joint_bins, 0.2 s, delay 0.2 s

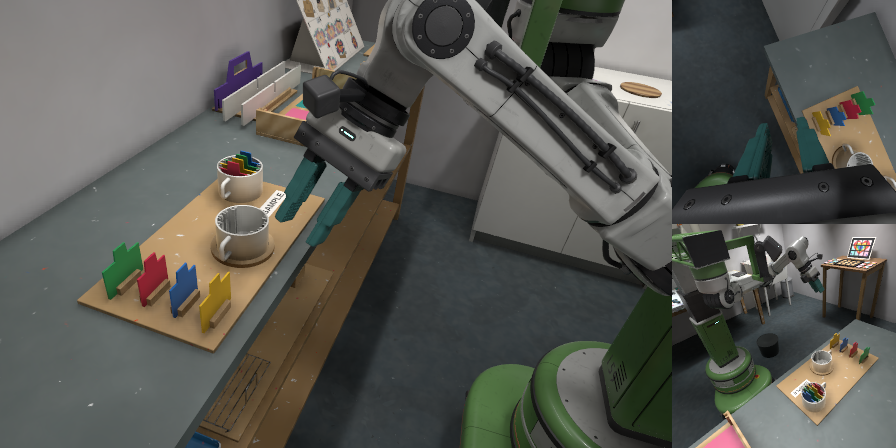R joints -114 80 59 111 -75 -98 116, 575 427 274, 35 32 -88, 92 -29 26, 32. Torso joints 373. Camera 448 833 579, 18 -79 -58, -96 -28 9

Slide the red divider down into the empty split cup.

154 132 139 114 143 124 113 88 128
